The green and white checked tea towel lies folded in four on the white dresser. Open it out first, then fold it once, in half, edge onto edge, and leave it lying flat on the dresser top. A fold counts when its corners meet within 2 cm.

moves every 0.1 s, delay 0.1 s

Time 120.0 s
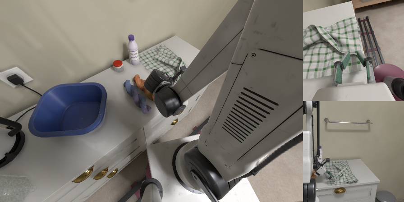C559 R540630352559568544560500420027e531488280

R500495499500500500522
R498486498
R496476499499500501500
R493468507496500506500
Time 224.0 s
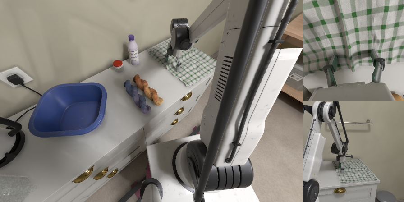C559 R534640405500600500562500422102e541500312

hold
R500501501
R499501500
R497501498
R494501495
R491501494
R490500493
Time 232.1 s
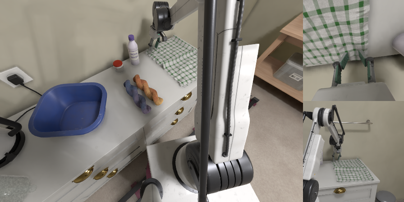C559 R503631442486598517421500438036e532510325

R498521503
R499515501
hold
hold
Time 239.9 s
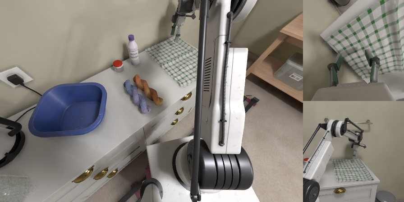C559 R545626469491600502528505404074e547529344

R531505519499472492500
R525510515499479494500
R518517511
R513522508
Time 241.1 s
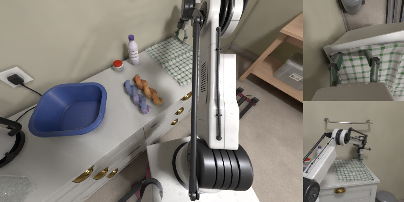C559 R558639478500600500558500418074e551545354

hold
hold
hold
R500489499500502500500
R500478497500506500500
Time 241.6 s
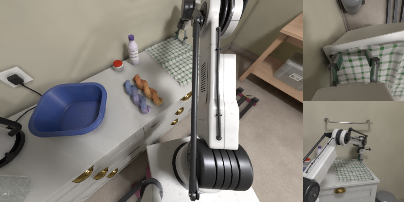C559 R558639477500600500558500418074e551545354

R500467489500512500500
R499465477500517500494
R499473456500524500500
R498484436500529500492
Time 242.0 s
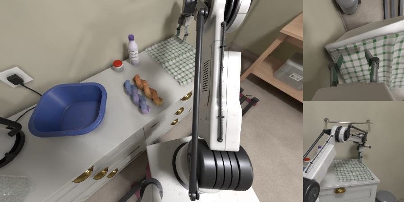C559 R558630473500600500547500411068e551539351

R498493421500533500500
R498498414500535500495
R498500411499536500500
R499501410499536500495
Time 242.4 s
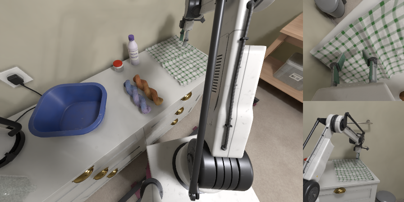C559 R557627450500600501513501401058e550519336

R498501409499536500500
R498501409499536500495
R498501410499536500500
R499501410499536500495
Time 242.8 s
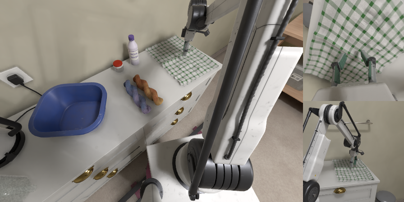C559 R557627422500600501474501403048e549503317

R499501410499537501500
R498500411499536501496
R498501415499535501500
R498501421498532500500
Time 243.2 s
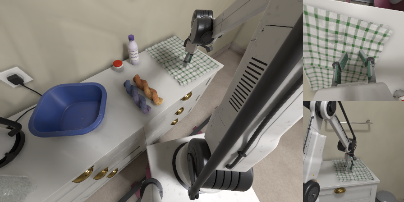C559 R556627394500600501439501421039e549493298

R499501435498526500500
R499500451499520500500
R499500470499512500500
R499500485499506500497
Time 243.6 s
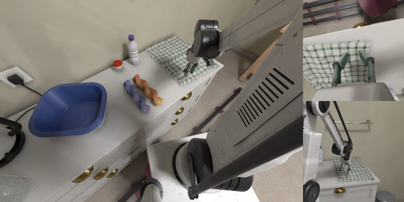C559 R556627374500600501420501441039e548488282

hold
hold
hold
hold
hold
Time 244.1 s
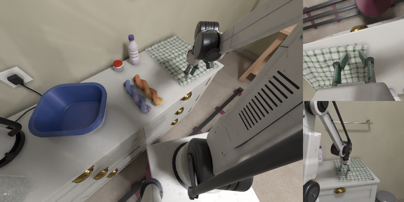C559 R555627372500600500418500443036e547487279

hold
R500508501
R499516502
R499522502
R499523502
R499522501
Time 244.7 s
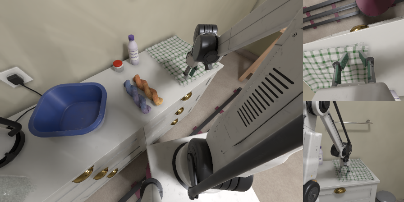C559 R555631372500600500418500443036e548488283

R499520500
R500515500
hold
hold
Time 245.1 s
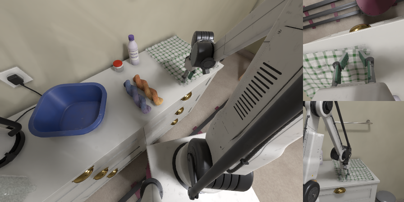C559 R555638372500600500418500443036e548490290

R500501500
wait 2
R500501500500500500493
R501500501500500500490
R501500501500500500490
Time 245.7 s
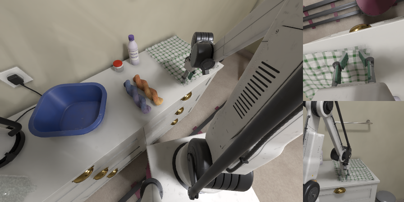C559 R555638372500600500418500443036e548490290

R501500501500500500490
R501501501500500500490
R502501501500500500490
hold
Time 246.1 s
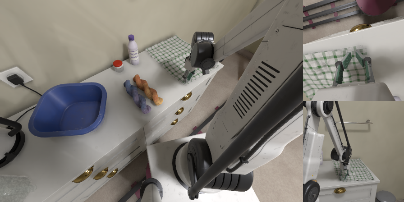C559 R555638373500600500418500443016e548490290

R502501501500500500494
R501501501500500500495
R501501501
hold
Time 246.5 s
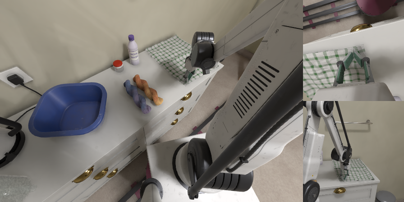C559 R556638373500600500418500443003e549490291

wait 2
R502495500
R504490498
R507491496500497500500
R508497494500495500500
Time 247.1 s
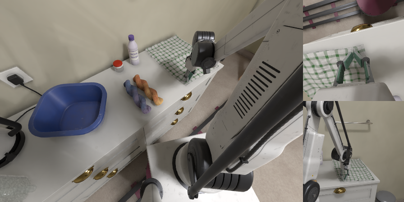C559 R556637373500600500418500443003e549490290

R507504496500495500500
R504509497500497500508
R502508499
hold
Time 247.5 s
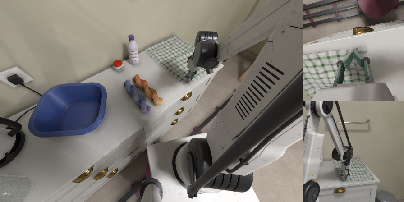C559 R559637371500600500420500440006e549490289

hold
R500501500500500500512
hold
R500500500
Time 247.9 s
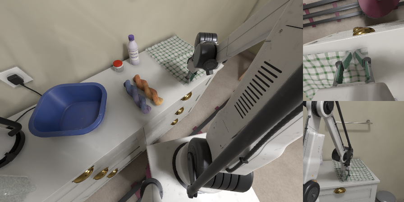C559 R559638371500600500421500439017e549490290

hold
R500500500500500500511
hold
hold
